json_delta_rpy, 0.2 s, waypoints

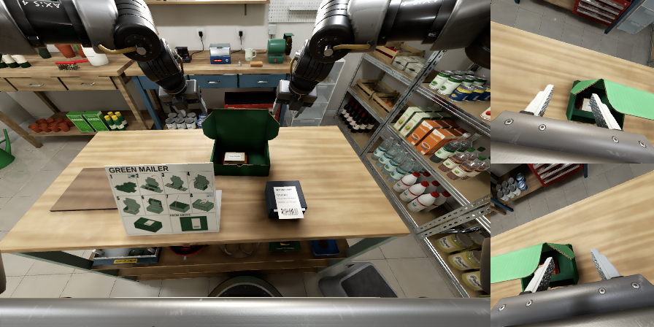R 648 -143 1104, 44 8 -90, -4 -99 -11, 70. L 652 184 1104, 44 -9 -89, 1 -99 11, 70. Base. Head 0 49. Camera 129 0 1419, 66 0 -75, 0 -100 0

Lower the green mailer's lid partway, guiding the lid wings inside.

{"right": {"position": {"x": 11.9, "y": -2.8, "z": -0.7}, "rotation": {"roll": 3.2, "pitch": 11.3, "yaw": -17.0}}, "left": {"position": {"x": 11.3, "y": 1.9, "z": -0.3}, "rotation": {"roll": -3.1, "pitch": 11.6, "yaw": 17.0}}, "head": {"pan": 0.0, "tilt": -0.1}}
